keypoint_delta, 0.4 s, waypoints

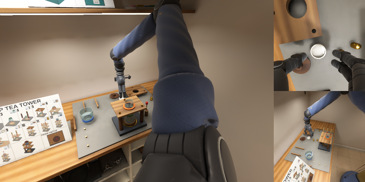R -129 591 898, 1 100 -1, 21 -1 -98, 70, tips 0 -47 177, 15 46 178, -15 46 178. Base. Head -62 32. Camera 1482, 0 54 84, 100 0 0

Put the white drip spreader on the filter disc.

R501522504497500506498502497t500500500i500500499m500500500 B500500500 E501500
